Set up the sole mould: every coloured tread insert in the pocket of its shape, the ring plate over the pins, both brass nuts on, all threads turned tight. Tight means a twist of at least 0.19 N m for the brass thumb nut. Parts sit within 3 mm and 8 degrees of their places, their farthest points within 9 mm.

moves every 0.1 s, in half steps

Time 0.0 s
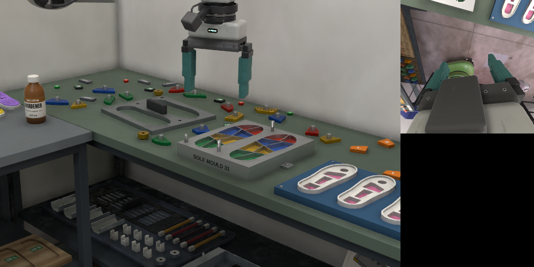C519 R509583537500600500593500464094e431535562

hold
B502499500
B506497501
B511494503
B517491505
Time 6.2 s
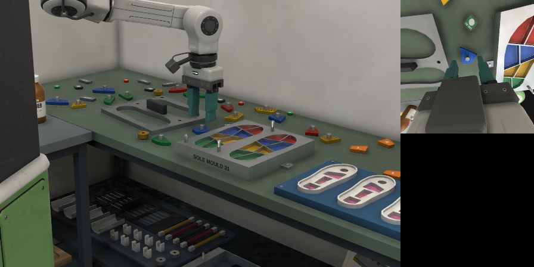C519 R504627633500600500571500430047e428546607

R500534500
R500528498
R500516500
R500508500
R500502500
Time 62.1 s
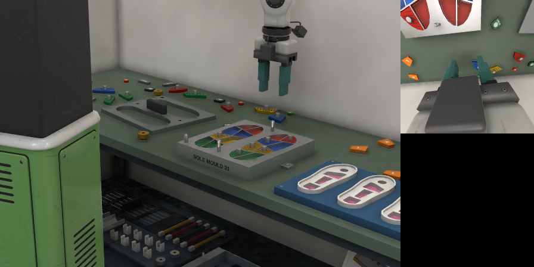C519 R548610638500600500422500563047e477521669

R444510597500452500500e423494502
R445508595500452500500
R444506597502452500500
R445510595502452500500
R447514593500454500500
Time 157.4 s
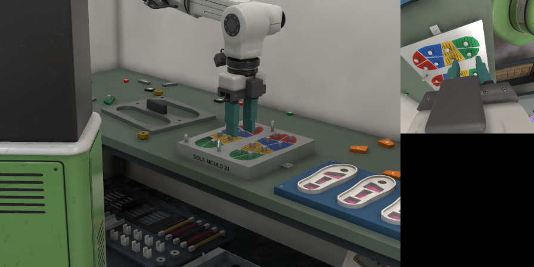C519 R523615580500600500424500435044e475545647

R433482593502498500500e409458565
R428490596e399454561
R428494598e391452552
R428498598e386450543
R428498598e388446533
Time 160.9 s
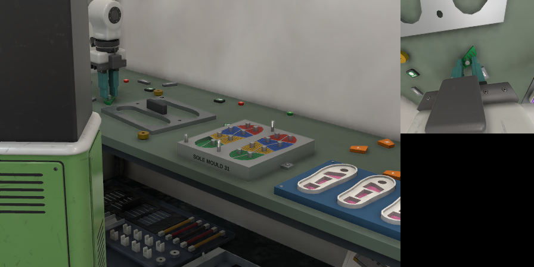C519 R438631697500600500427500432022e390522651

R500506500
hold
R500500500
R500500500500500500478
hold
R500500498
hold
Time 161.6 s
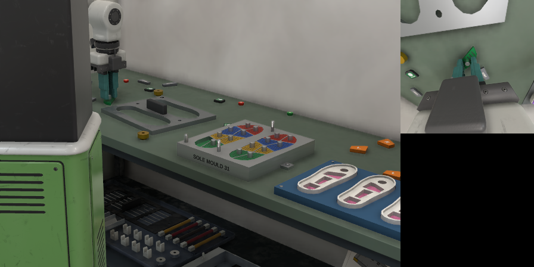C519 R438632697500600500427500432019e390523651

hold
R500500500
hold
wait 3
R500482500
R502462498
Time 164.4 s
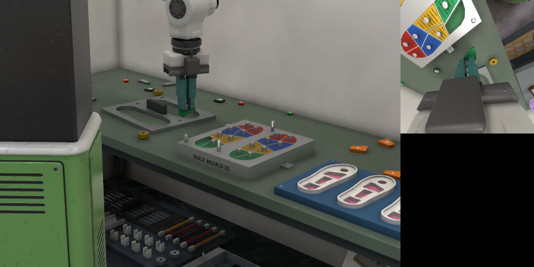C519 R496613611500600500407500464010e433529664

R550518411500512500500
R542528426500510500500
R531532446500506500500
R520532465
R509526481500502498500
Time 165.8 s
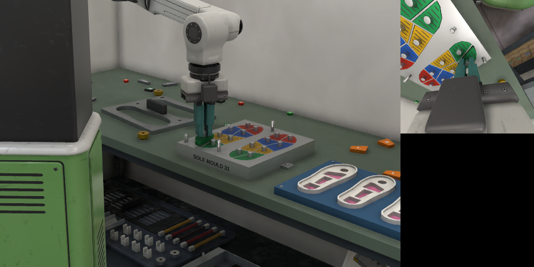C519 R505623595500600500404500471010e452543656

R500502500
R500506500
R500508500
R500510500
R500510500
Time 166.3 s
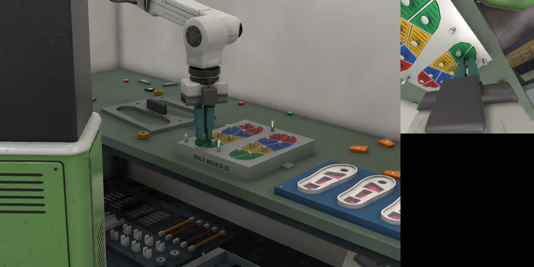C519 R504625595500600500404500471010e452543655

R500508500500500500510
R500506500500500500507
hold
hold
hold
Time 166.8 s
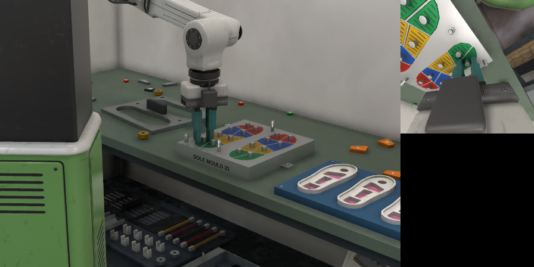C519 R504626595500600500404500471017e452544655

hold
hold
hold
R500486500
R498472502500500500530
R494460513500498500500
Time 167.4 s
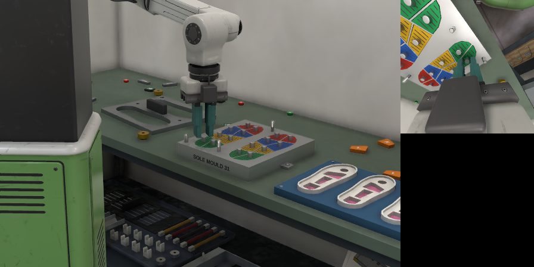C519 R504624595501600500404501471017e452543656

R487456528500496502500
R480458552500492502500e461454530
R471464570500488500500
R462474589500484500500
R456482602500484500500
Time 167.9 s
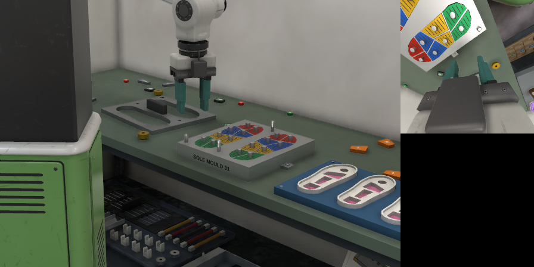C519 R497613613500600500408500461047e438532663

R452490610500482500500
R452494612500482500500
R452498610500482500500
R454500610500482500500
R454504610500482500500e436464492
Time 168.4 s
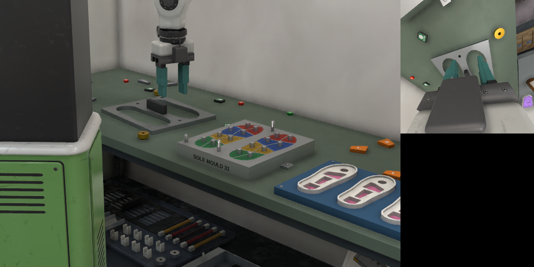C519 R484613642500600500416500446047e414520663

R455506608500482500500
R458512599502484500500
R465518584502488500500
R474524561500490500500
R484524538500494500500
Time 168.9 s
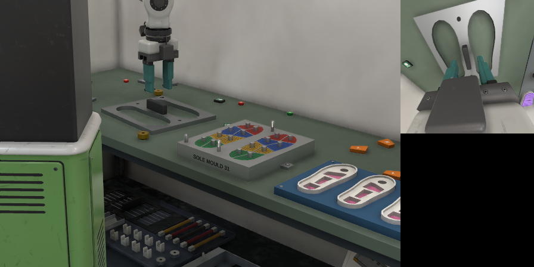C519 R475617664500600500423500437047e403517660

R493518519
R499512508
R500508502
R500504498
R500502498500498500500
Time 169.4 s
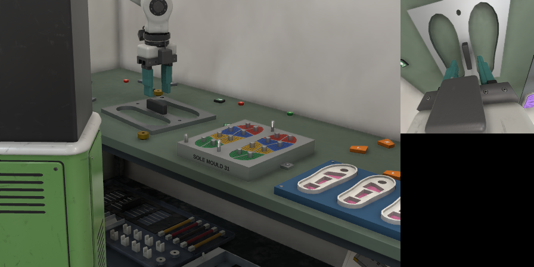C519 R474620666500600500423500436047e403519660

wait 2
R500498500
hold
R500506500500500500479
R500520502
R500534502
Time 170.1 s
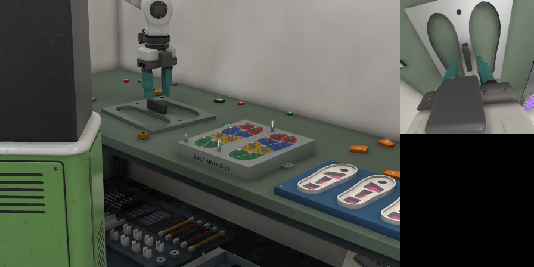C519 R474623666500600500423500436047e404520659

R498544502e511524496
R498540500e510520498
R500530500
R500518500
hold
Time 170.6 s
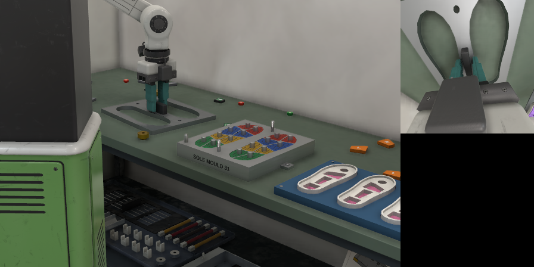C519 R474631666500600500423500436026e406526659

hold
R500498500500500500474
R500500500
hold
hold
hold
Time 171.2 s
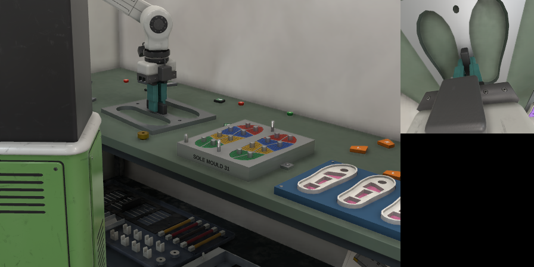C519 R474631666500600500423500436015e406526658

hold
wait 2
R500478498
R502456498500498500500
R509430491500494500500
R515410482500486500500
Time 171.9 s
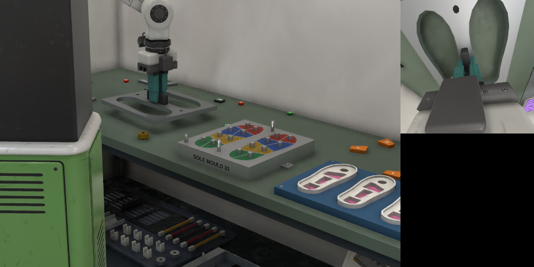C519 R475622665500600500426499433015e405522659

R526416466500478498500e498460510
R538432453500470498500e515478510
R548452437500460500500e531506509
R556464428500454500500e541522508
R556476424498452498500e548530505
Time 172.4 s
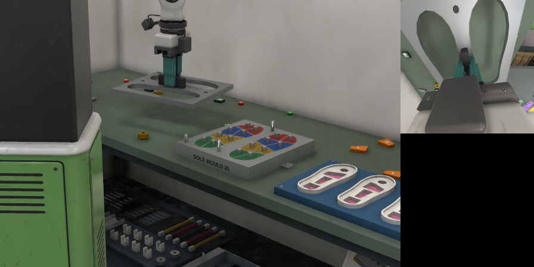C519 R486609650500600501454500411015e409520662

R556484424498452498500e554538502
R556488426498452500500e557546499
R558492424498452500500e561550495
R556492424500452498500e564550492
R556492424500454498500e565554486
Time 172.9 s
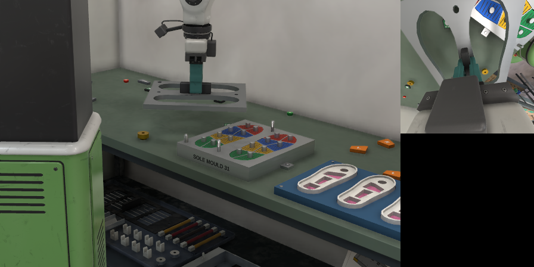C519 R500608632500600501494501400015e424532661

R556492426498454500500e568554482
R556492426498452500500e570552477
R556492424500452498500e571552471
R556494424500452498500e572552467
R556496424498452498500e573550461
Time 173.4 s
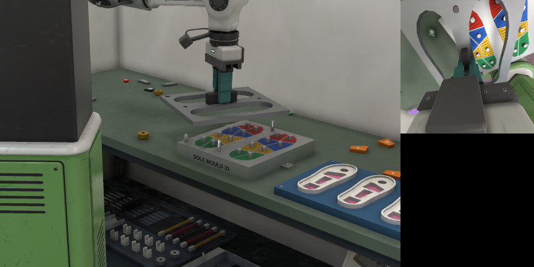C519 R515608613500600501539501408015e443547654

R556498428498454500500e570548456
R549504433498460500500e562542455
R541510444500464500500e551534457
R530512460500474498500e534526467
R520512475500484498500e520516479
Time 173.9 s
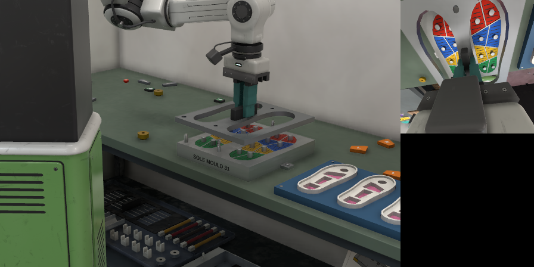C519 R528612596500600500571500429015e458558642

R510508487e510508489
R503502494500498500500e505502495
R500498498
hold
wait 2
R500494500
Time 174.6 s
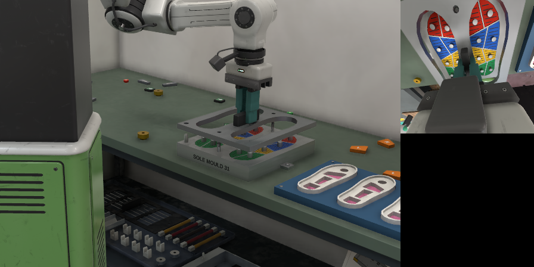C519 R528615595500600500572500431015e459560641

R500500500500498500500
R498502500
R498502500
R500502500
R500502500
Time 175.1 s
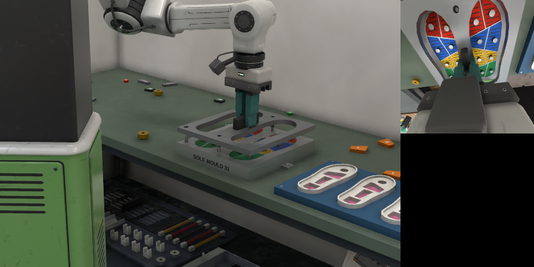C519 R528617595500600500573500431015e458561640

R500502500
R500502498
R500502498
R500502500
R500502500
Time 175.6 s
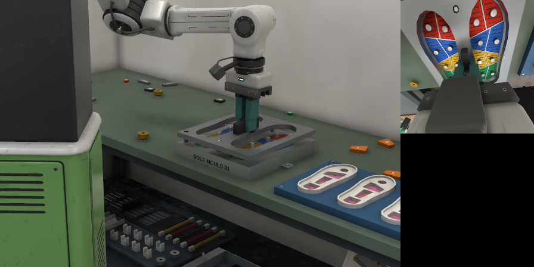C519 R528620595500600500573500431015e458562639

R500502500
R498502498
R498502500
R500500500
R500498500
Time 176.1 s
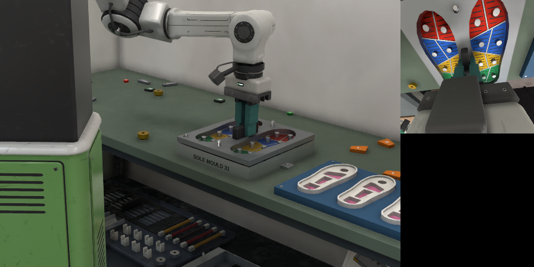C519 R528622595500600500573500431015e457562638

R500504500500500500510
hold
R500500500
hold
hold
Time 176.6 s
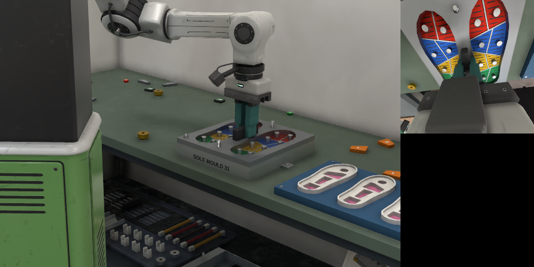C519 R528623595500600500573500431021e457563638

hold
hold
hold
R500486500
R500474500500500500527
R500462500
